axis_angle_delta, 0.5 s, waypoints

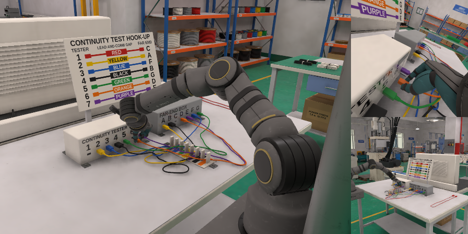R 638 -127 38, 41 -1 -91, 1 -100 1, 1, tips 14 29 105, 13 49 105, 5 37 53. Base. Camera -122 526 525, 62 -69 -37, -74 -68 3

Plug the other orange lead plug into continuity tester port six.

position: 0.7 0.0 0.0; rotation: 0.48 -0.88 0.02 1.0; gripper: 0.0; thumb: 0.1 1.0 -0.3; index: 0.2 -1.0 -0.3; middle: 0.0 0.0 0.0
base: 0.0 0.0 0.0
